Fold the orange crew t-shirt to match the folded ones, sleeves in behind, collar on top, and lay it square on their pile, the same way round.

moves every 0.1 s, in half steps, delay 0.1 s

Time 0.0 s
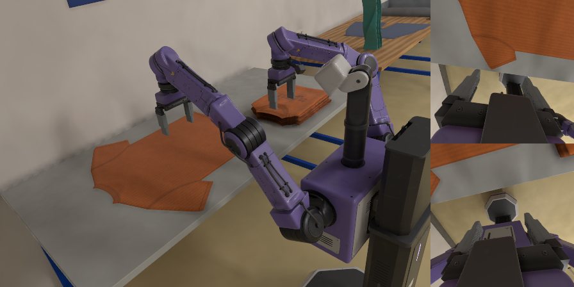C530 R545629525500600500573500569094e619611540 L454625492500600500573500568094e505612442

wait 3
Re500496506 Le502490494
hold
Re502490512 L500500500e505476486
Re505488514 Le507472484
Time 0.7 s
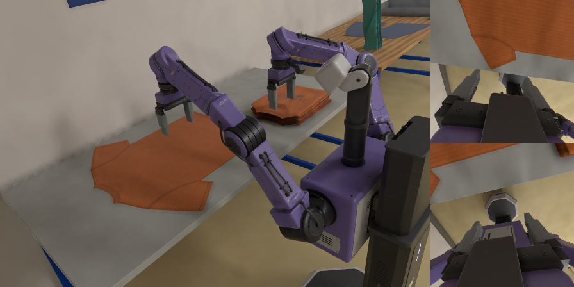C530 R545629525500600500573500569094e619610541 L454625492500600500573500568094e505611441

R500502500e505484518 Le507466482
Re505484518 Le507464482
Re505482520 L500500500e507462482
Re505480520 Le507458482
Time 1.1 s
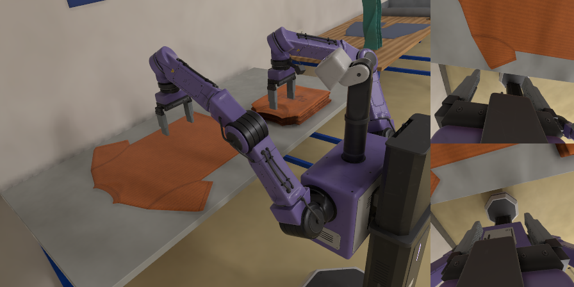C530 R545629525500600500573500569094e619608543 L454625492500600500573500568094e506606438

Re503478522 Le507456480
Re503476524 Le507452480
Re503476524 Le505450480
Re503472524 Le505448480
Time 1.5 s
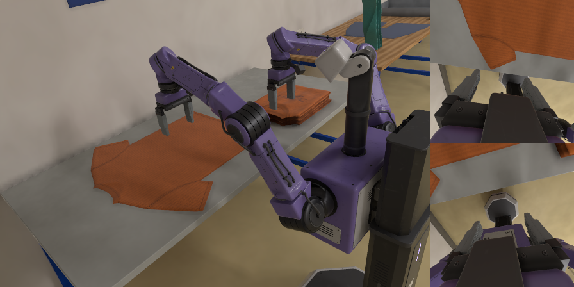C530 R545629525500600500573500569094e620604547 L454625492500600500573500568094e507599435

Re503472524 Le505446482
Re503470526 Le503444482
Re503468526 L500500500e503444484
Re503468524 Le501444484
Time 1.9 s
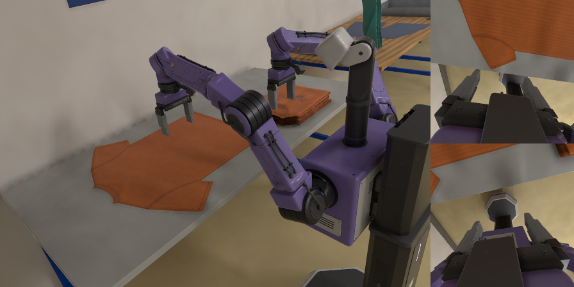C530 R545629525500600500573500569094e621598552 L454625492500600500573500568094e508588431

Re501468524 Le501444486
Re501468522 Le499444486
Re501468522 Le500444488
Re501466520 Le498446490
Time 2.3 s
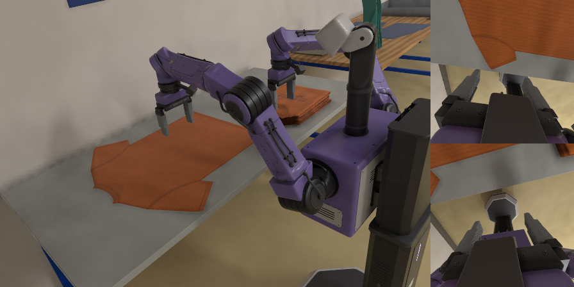C530 R545629525500600500573500569094e621593556 L454625492500600500573500569094e508579429

Re499468520 Le498446492
Re499468520 Le496448492
Re499468518 Le496448494
Re499468518 Le496448494
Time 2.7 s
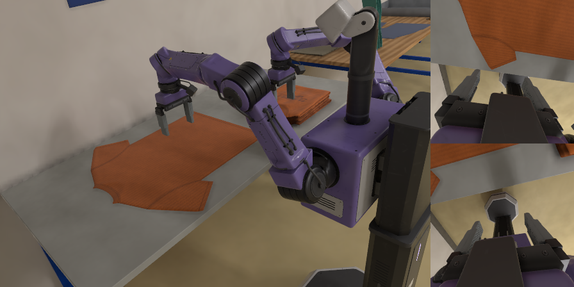C530 R545629525500600500573500569094e620587559 L454625492500600500573500568094e508570428

Re497468518 Le494448496
Re497468518 Le494448498
Re497468516 Le492448498
Re497466516 Le492450500
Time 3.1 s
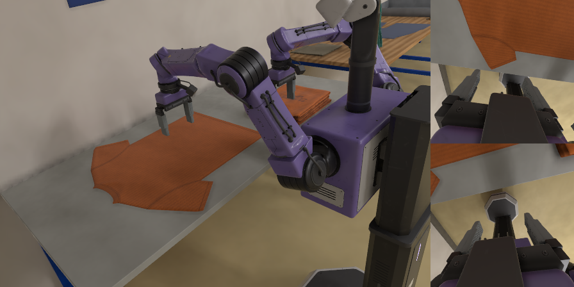C530 R545629525500600500573500569094e620583561 L454625492500600500573500569094e507563428

Re497468516 Le492450500
Re495468514 Le492450502
Re495468514 Le490452502
Re495468514 Le490452504
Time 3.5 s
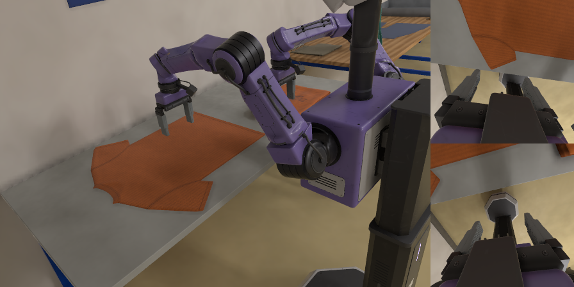C530 R545629525500600500573500569094e619576564 L454625492500600500573500569094e505553428

Re495470514 Le490452504
R500498500e493470514 Le490452504
Re493470514 L500498500e488454506
Re492472512 Le488456506
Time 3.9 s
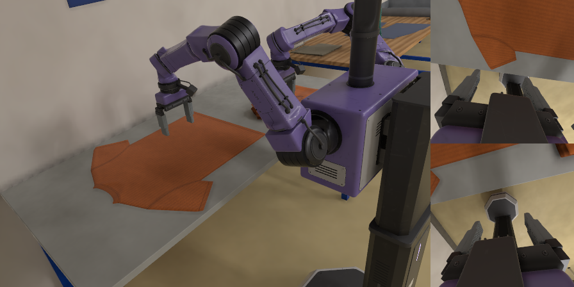C530 R545629525500600500573500569094e618571567 L454625492500600500573500569094e503545429

Re494474510 Le490462506
Re494478508 Le492468504
Re496482506 Le492472504
Re496484506 L500498498e494476504
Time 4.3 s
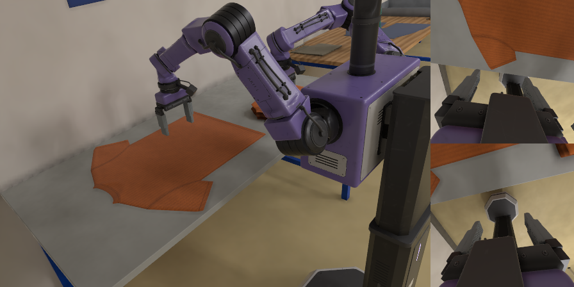C530 R545629525500600500573500569094e616567568 L454625492500600500573500569094e501539431

Re496486506 Le494478504
hold
R500498500e498490504 Le496486502
Re498492502
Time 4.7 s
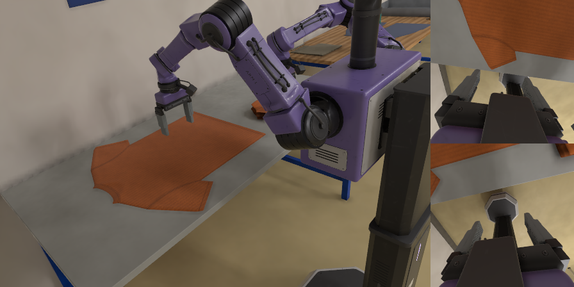C530 R545629525500600500573500569094e616565569 L454625492500600500573500569094e500536431

hold
hold
hold
R498500506 L502504498500506500500
R497500514500500500497 L502508496500510500497
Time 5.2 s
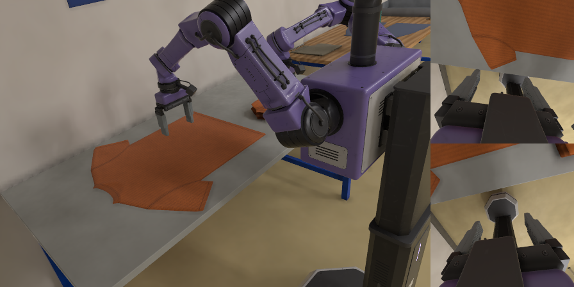C530 R545629525500600500573500569094e616565569 L454625492500600500573500569094e500535432

R493502524 L502514492500516500500
R491504530500498500497 L502518490500520500497
R487506538 L502524488500526500500
R486508545500498500497 L503530486500532500497
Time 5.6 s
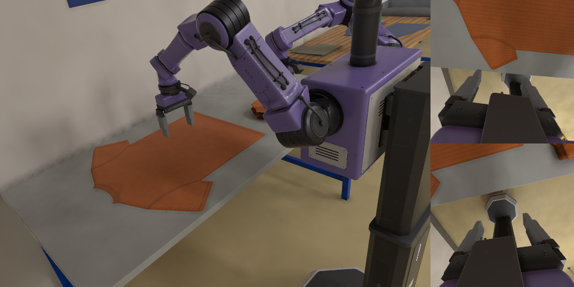C530 R544630529500600500572500569088e617566570 L454627491500600500579500561088e498536430

R484508551500498500500e506520512 L505536482500536502500
R482510555500498500496e504522512 L505538480500540502496
R482510559500496500500e504524512 L505540478500542500500
R482510561502496500497 L505540480500544500497
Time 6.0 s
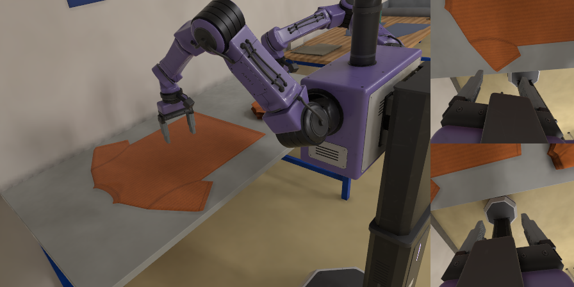C530 R541631537500600500571500570081e617569572 L455633488500600500590500543081e495538427

R480510561 L503540480500544500500
R480510561502498500496 L505540480500542500496
R480510561500498500500 L505540478500542500500
R480510561500498502497e498520506 L505540478500542500497
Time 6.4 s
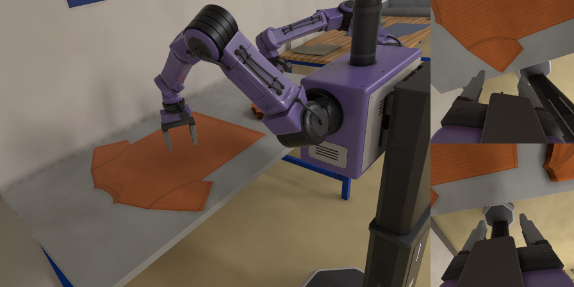C530 R538633547500600500570500571074e617572573 L455640485500600500598500519074e491540423

R480510561500496502500e496520506 L503540478500542500500
R480510561500496502496e494522506 L505540480500542500496
R480510561e492518504 L505540480500542500500
R482510561502498500497e490518504 L505542480500542500497
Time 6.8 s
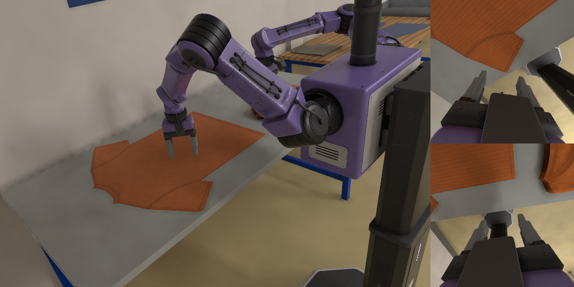C530 R535634556500600500569500573067e617575573 L456646481500600500600500498067e488543420

R482510561502498500500 L505542478500544502500
R482510561502498500497 L503540478500542502497
R482510557500498500500 L505538480500540500500
R484510553500498500500 L503534482500536500500e479526481
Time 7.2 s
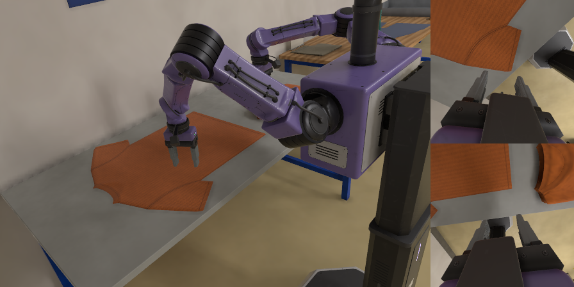C530 R531636568500600500568500574061e614578574 L457654477500600500595500470061e483547417

R486508545 L503532484500532500500
R487506538502498500497 L503526486500528500497
R489504530 L504520488500522500500
R493504524 L502516492500518500500
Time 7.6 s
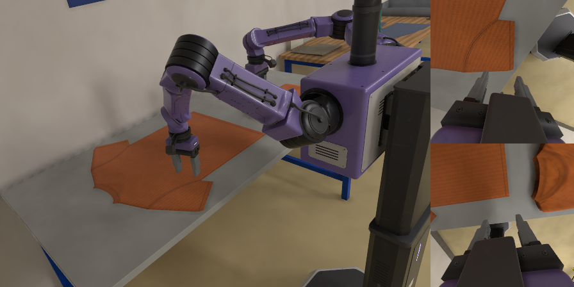C530 R529638575500600500567500574058e613579574 L457659475500600500589500454058e481550414

R495502516 L502510494
hold
hold
hold
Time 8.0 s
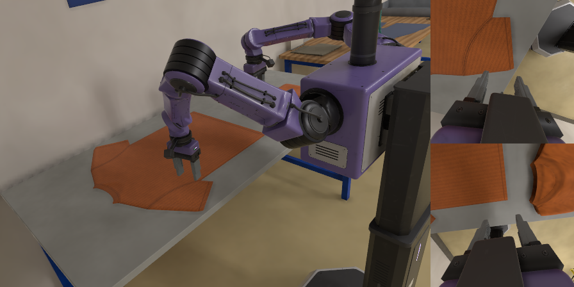C530 R528638578500600500567499575058e611579574 L458661474500600500585500447058e480552414

hold
R500504500500494500500 L500502500
R500510502500488500500 L500506500500502500500
R500518502500482500500e498520504 L500510500
R498524504500478500497 L500512500500504500500
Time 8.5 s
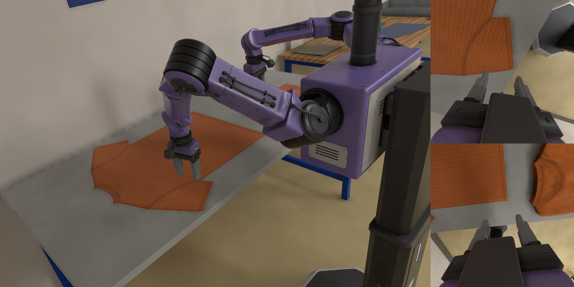C530 R528639578500600500565499576058e611580574 L458661474500600500585500447058e480552414

R498532504500472500500 L500516498500504500500
R496536506500468502500 L502520498500506500497
R496544506500462500500 L502524498500506500500
R496548508500458500500 L502526498500506500500
